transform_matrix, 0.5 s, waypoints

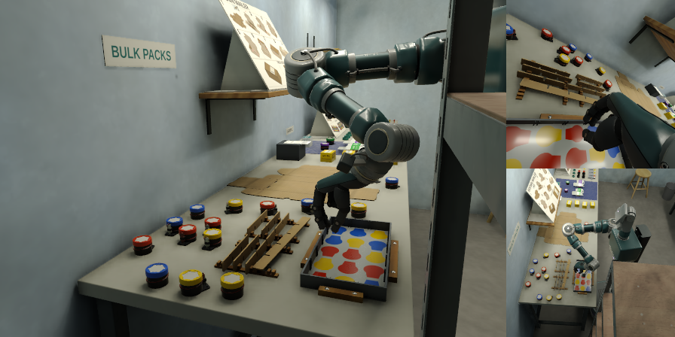R 355 -9 65, 6 -5 -100, 71 -70 8, 11, tips 14 34 124, 24 60 126, 6 60 126, -10 40 65, -21 39 59. Base. Camera 427 739 367, 11 -97 -23, -99 -11 -3
matrix: 0.705 0.707 0.064 0.355 0.709 -0.703 -0.052 -0.009 0.008 0.082 -0.997 0.065; gripper: 0.011; thumb: 0.014 0.034 0.124; index: 0.024 0.060 0.126; middle: 0.006 0.060 0.126; ring: -0.010 0.040 0.065; little: -0.021 0.039 0.059
base: 0.000 0.000 0.000

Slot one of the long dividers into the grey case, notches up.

matrix: 1.000 -0.029 0.003 0.394 -0.028 -0.996 -0.086 -0.020 0.005 0.086 -0.996 0.065; gripper: 0.010; index: 0.024 0.059 0.125; middle: 0.006 0.059 0.125; ring: -0.010 0.040 0.066; little: -0.021 0.039 0.060
